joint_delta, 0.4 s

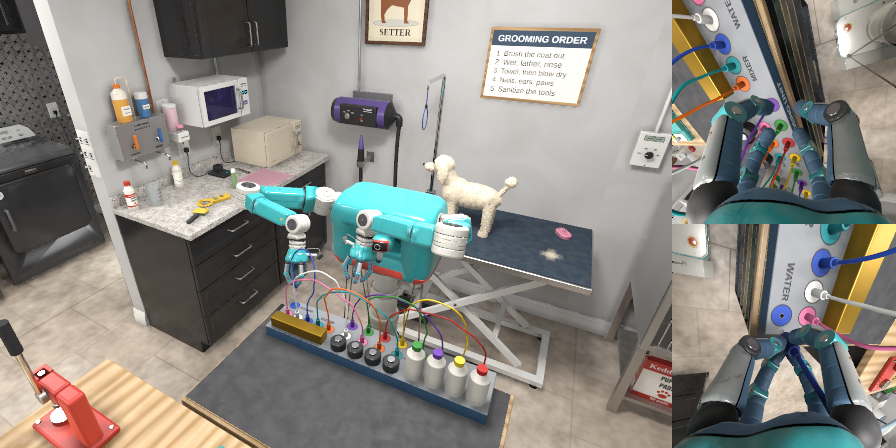R joints 84 73 -72 138 79 -74 119, 388 -204 1039, 36 13 -92, 80 -56 23, 4, tips 0 -5 122, 15 0 122, 0 12 122, -5 0 122. L joints 109 34 -75 122 -88 82 -44, 327 5 1091, 29 -9 -95, -88 -43 -22, 32, tips 0 23 123, 23 0 124, 0 -23 123, -22 0 123. Torso joints 468. Base. Camera 1343 479 1923, -77 -42 -48, -47 88 -1

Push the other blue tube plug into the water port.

R482436467453433477529496t500530472i458500459m500460459r538500455 L496523506494508503472501t500499500i500500500m500500500r499500500 B500500500
